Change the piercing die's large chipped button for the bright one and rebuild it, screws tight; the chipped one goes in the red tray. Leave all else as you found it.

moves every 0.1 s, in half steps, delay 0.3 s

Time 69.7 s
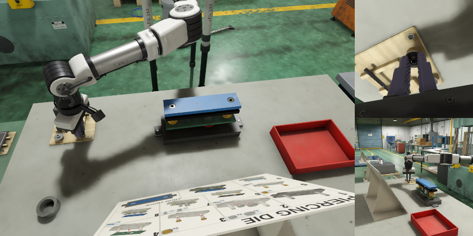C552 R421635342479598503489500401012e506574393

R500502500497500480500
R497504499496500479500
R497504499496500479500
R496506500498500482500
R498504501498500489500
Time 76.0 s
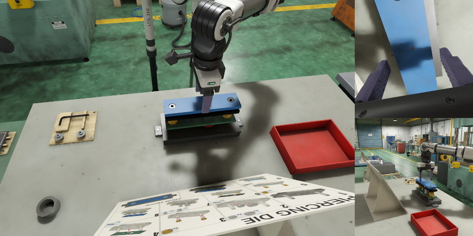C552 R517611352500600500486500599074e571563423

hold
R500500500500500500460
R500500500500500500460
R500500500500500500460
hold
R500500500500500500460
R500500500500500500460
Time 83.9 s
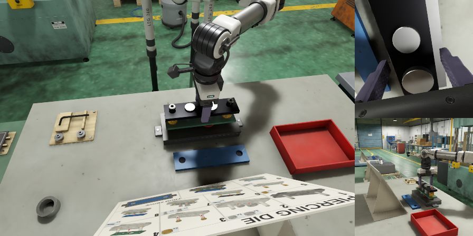C552 R518619351500600500487500599070e572566423

R500500500500500500490
R500500500500500500490
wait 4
R500488500
R500476500
R500466500
R500458500
R500464500
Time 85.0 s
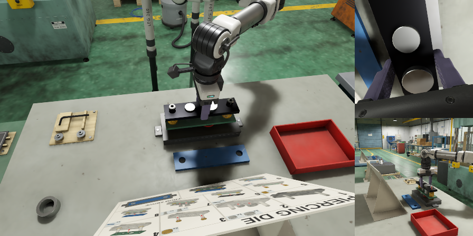C552 R518619351500600501487499599056e572566423

R500468500
hold
hold
hold
R500472500
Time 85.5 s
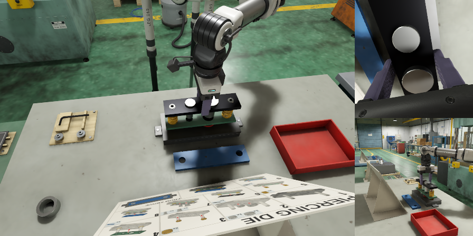C552 R518613351500600500487500599056e572563424

R500452500
R502436503
R505432509
R512436516
R519440526
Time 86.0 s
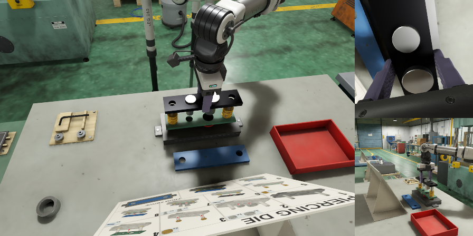C552 R518607351500600500487500599056e571560424

R531450542
R544460555
R552478564
R554494568e548516567
R551514567e547528565
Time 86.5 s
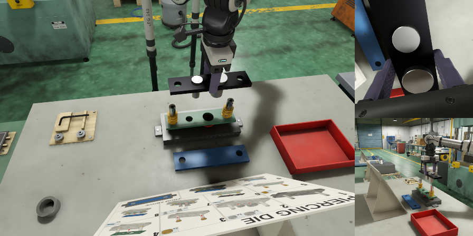C552 R526595362500600500487500599056e576555432

R548530562e542528564
R540544553e535526561
R536554546e530530557
R530560540e526534550
R528562537e522538543
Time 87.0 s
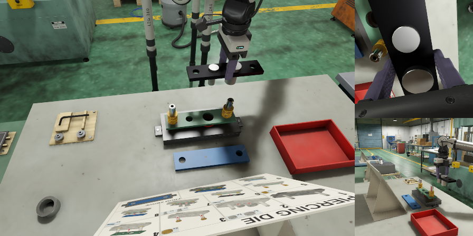C552 R538603376500600500487500599056e588561450

R522562531e518540536
R516558523e512534528
R508548514e507526515
R501536506e502520503
R499522503e501510502
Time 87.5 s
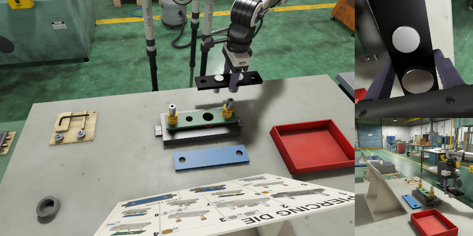C552 R544622385500600500487500599056e593572460

R499512503e500508500
R501510502e500504500
R498514501e501504502
R498524501e501510502
R498534501
